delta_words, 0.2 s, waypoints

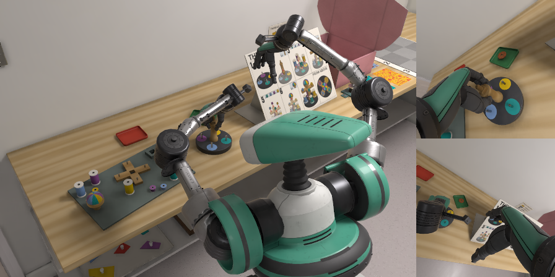R 193 638 1211, 0 100 0, -42 0 91, 96, tips 15 -12 123, 21 106 124, 4 106 125, -13 107 122, -28 104 102. L 14 874 1224, 0 100 3, 74 2 -68, 16, tips 15 -32 123, 25 -65 126, 6 -62 124, -10 -43 56, -22 -42 51. Base. Camera 960, 0 61 80, 100 1 0

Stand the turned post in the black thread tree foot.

R up 1 L down 1 tipaway 0 open 6t500504500i500496500m500498500r500500500l501501501 B500500500
